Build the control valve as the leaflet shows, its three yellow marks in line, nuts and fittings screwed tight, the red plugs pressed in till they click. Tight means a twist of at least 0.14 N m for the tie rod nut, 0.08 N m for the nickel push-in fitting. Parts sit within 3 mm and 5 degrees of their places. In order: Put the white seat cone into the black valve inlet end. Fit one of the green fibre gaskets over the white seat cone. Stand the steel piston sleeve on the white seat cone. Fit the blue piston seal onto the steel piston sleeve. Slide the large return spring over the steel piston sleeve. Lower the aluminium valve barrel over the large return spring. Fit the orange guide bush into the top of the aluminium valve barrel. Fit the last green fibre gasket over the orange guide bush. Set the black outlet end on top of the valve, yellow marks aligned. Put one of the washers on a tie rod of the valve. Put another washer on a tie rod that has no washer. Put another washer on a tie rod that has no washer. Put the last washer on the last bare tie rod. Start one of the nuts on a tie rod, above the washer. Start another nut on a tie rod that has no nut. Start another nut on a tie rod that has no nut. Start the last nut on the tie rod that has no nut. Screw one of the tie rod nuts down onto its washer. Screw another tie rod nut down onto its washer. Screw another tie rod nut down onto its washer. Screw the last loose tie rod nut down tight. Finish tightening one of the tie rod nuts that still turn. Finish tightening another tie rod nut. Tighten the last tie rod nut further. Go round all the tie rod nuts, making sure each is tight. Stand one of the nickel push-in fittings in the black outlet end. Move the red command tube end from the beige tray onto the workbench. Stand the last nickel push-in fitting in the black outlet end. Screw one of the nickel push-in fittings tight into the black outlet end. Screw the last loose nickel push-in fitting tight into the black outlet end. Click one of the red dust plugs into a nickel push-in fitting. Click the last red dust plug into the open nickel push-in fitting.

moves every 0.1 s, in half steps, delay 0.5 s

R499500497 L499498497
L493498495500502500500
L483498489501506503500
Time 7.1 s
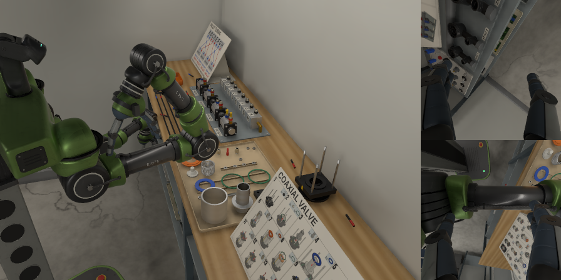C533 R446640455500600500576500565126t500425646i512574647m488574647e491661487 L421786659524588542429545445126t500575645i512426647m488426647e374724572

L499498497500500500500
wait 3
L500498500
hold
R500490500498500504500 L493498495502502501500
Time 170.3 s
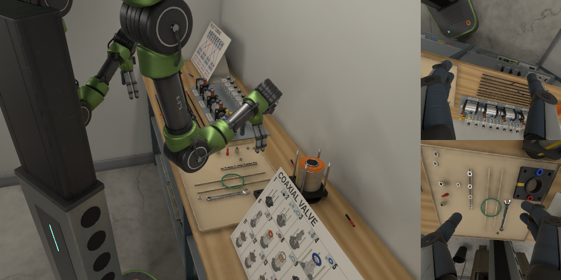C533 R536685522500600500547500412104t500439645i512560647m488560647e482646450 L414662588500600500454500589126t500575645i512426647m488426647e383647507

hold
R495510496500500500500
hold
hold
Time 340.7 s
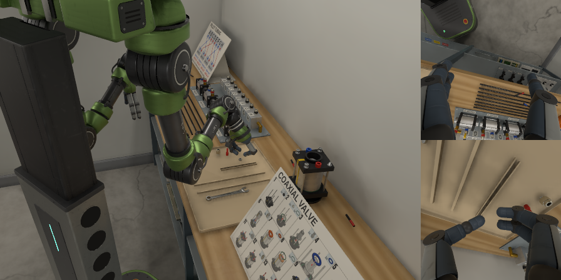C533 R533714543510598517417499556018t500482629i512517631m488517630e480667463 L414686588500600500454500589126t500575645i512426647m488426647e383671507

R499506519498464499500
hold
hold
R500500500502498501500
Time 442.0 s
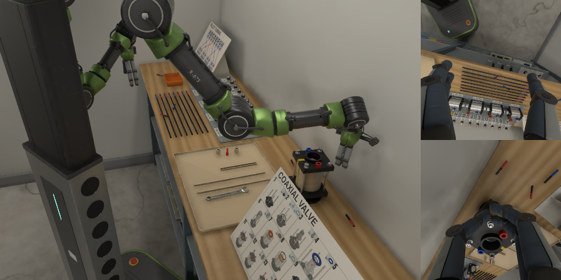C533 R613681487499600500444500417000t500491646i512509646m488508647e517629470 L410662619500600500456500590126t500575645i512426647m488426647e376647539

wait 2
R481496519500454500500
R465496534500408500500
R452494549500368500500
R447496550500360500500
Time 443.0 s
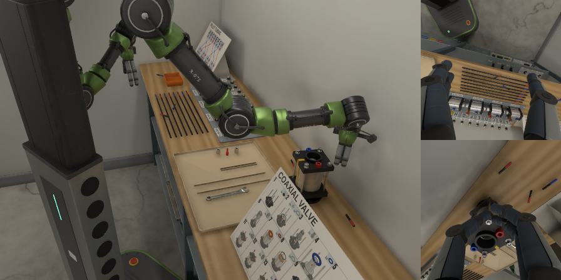C533 R611681489500600499466499406000t500491646i512509646m488508647e518628470 L409662619500600500456500590126t500575645i512426647m488426647e376647539

R496520499
R496522499502508501500
R497518501500550500500
R498512506500598500500
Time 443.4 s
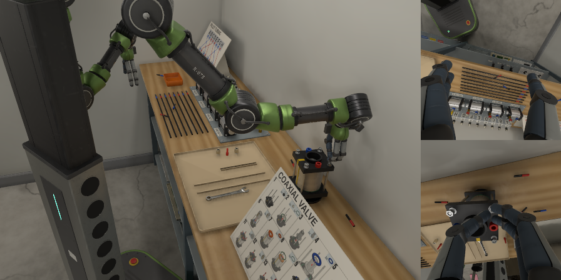C533 R605681495501600500520499402000t500491646i512509646m488508647e522625472 L410662619500600500456500590126t500575645i512426647m488426647e376647539

R501508509500636500500
R505506510501656498500m500503502
R504504506501664498500m500504504
R504500501503652497500
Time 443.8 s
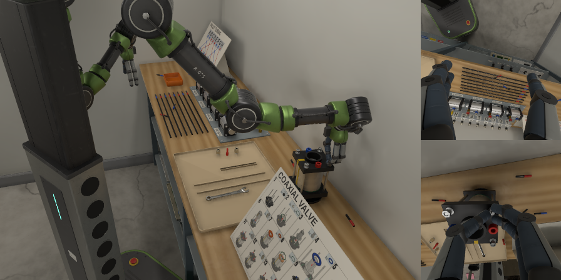C533 R605684494500600500521500402000t500491646i512509646m488507646e523625472 L409662619500600500456500590126t500575645i512426647m488426647e376647539

R499496497503570497500
R494490498503474497500m500500501
R492484504503396499500i500500501m500497498
R493484508503356499500m500496496
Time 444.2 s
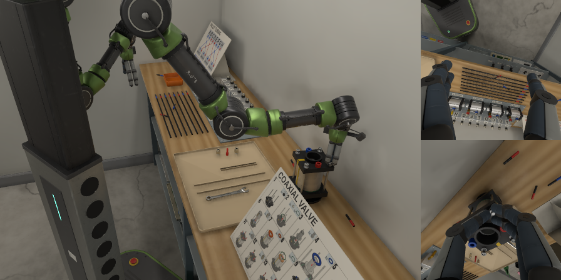C533 R606684495499600498455498411000t500491646i512509646m488507645e514631473 L409662619500600500456500590126t500575645i512426647m488426647e376647539

R493494508503340499500i500500501m500497497
R490508503504350499500m500500499
R492514497504430499500m500501501
R498514495504526499500i500500499
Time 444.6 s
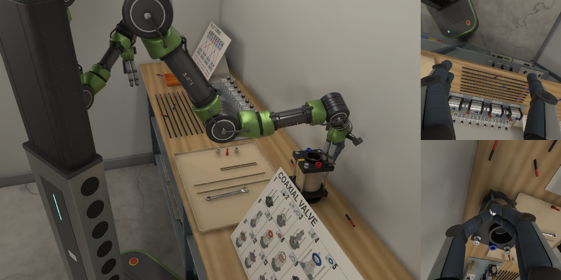C533 R606684494499600499429498430001t500491646i512508646m488510649e508635474 L410662619500600500456500590126t500575645i512426647m488426647e376647539

R503508499503606499500m500502501
R504504506500646500500m500504503
R504502506501662498500m500507505
R506500502503652497500
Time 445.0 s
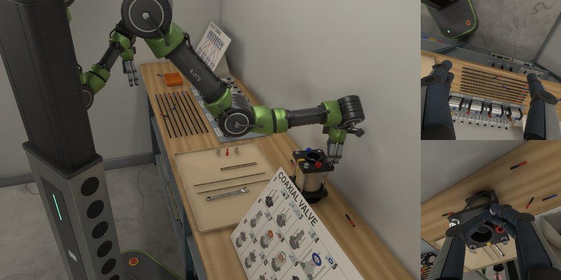C533 R605684495500600498500498400000t500491646i512508647m488507646e518629473 L409662619500600500456500590126t500575645i512426647m488426647e376647539

R500498500503572497500m500507504
R496486501503476497500i500501501m500500499
R492482504503396499500m500495496
R493482508503356499500i500500501
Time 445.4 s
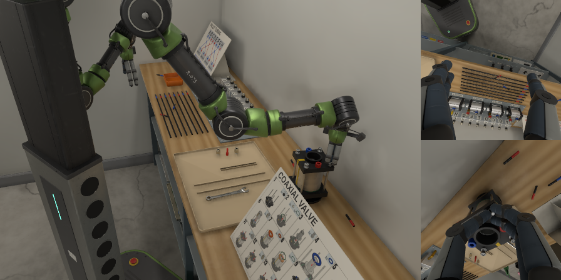C533 R606684494499600498455498411000t500491646i512508646m488506645e514631473 L409662619500600500456500590126t500575645i512426647m488426647e376647539

R493494508503340499500
R490508503503350497500i500499500
R494514498504432499500
R498514495503528499500i500499499
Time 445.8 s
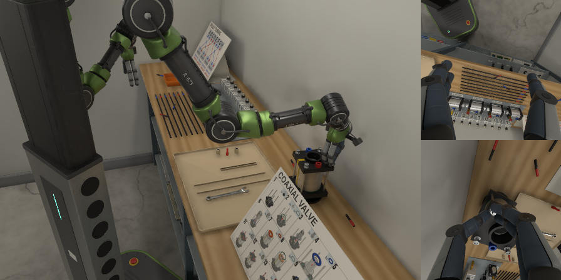C533 R606684494499600499424499435002t500491646i512508646m488513649e508635474 L410662619500600500456500590126t500575645i512426647m488426647e376647539

R503508499502606501500
R505504504500646500500i500499498
R505500504501662498500i500500499
R504498501501652496500i500501500
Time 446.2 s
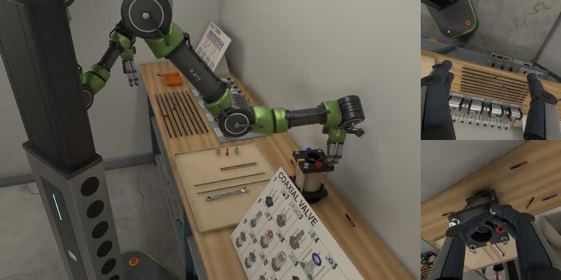C533 R605684495500600499500499400000t500491646i512509647m488508646e518629473 L409662619500600500456500590126t500575645i512426647m488426647e376647539

R500492500503570497500i500502501
R494488500503476497500
R494484506503396499500i500502502
R494484511503356499500
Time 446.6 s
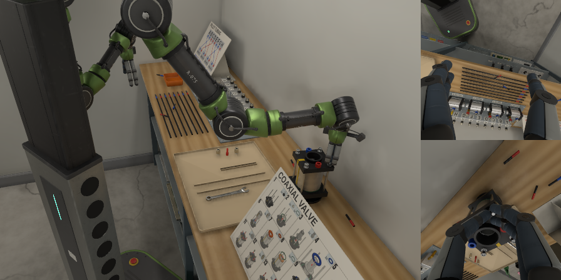C533 R606685494499600498455498411000t500491646i512507646m488505644e514631473 L409662619500600500456500590126t500575645i512426647m488426647e376647539

R493494508503340497500i500499500
R490506503505352498500i500495497
R492514497504432499500i500496498
R498514495503528499500i500499499
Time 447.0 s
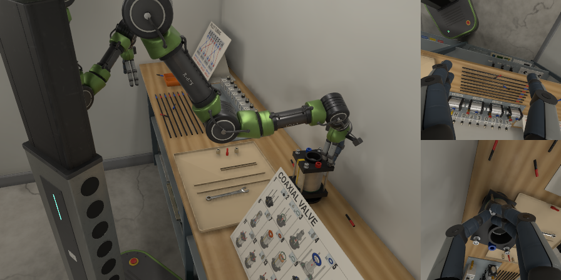C533 R606684494499600499424499434000t500491646i512508646m488507645e508635474 L410662619500600500456500590126t500575645i512426647m488426647e376647539

R503508499500606500500i500501501
R506502502500646500500i500505502
R506498500500662500500i500510505
R505494498503652497500i500514506
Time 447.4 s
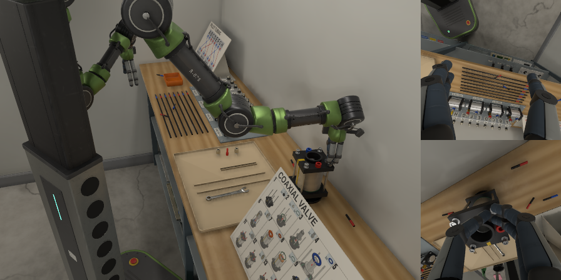C533 R605684495500600499500499400000t500491646i512508646m488507645e517629473 L409662619500600500456500590126t500575645i512426647m488426647e376647539

R500480494503572497500i500517506
R493468496503484497500i500520506
R491468495501446496500i500521506
R494474498501452496500i500505501
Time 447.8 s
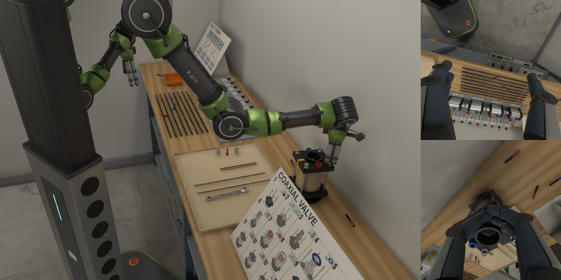C533 R606685495499600499455498411000t500491646i512503644m488507645e514631473 L409662619500600500456500590126t500575645i512426647m488426647e376647539

Ri500491497
Ri500486496
R498496499500498500500i500488497
Ri500493498
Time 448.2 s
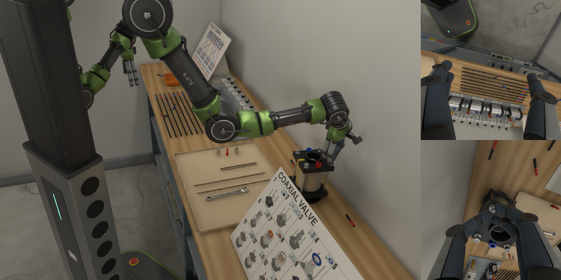C533 R606682495499600500427499431004t500491646i512518650m488507645e508635474 L409662619500600500456500590126t500575645i512426647m488426647e376647539

hold
hold
hold
R497498497
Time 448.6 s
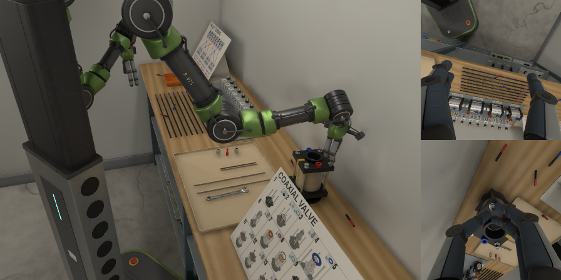C533 R606680495500600500439500421002t500491646i512513648m488507645e509634473 L409662619500600500456500590126t500575645i512426647m488426647e376647539

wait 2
R494498498500490500500
R492496497500474500500
R489494494500450500500
R486490493501428498500
R484488492499412496500
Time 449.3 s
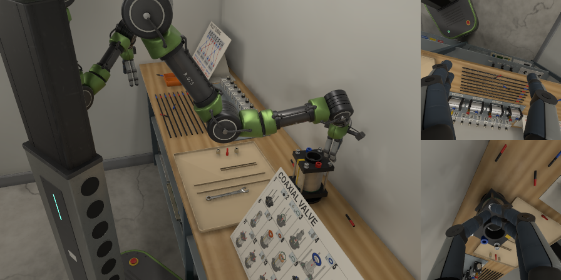C533 R606680494500600500439500421000t500491646i512508647m488507645e509634473 L409662619500600500456500590126t500575645i512426647m488426647e376647539

R482488492501402492500
R480488491498396487500
R478488490498394482500
R476486490493394470500
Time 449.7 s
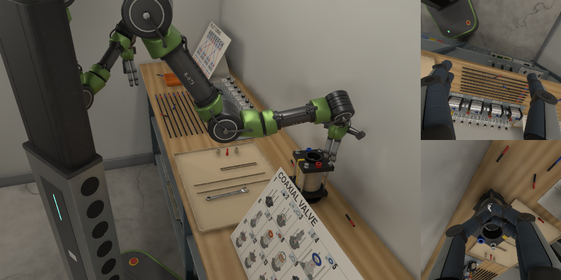C533 R605680494500600500448500415000t500491646i512508647m488507645e510634473 L409662619500600500456500590126t500575645i512426647m488426647e376647539

R476486490491396459500
R477490492491410452500
R479492493489426452500
R483494494489440452500
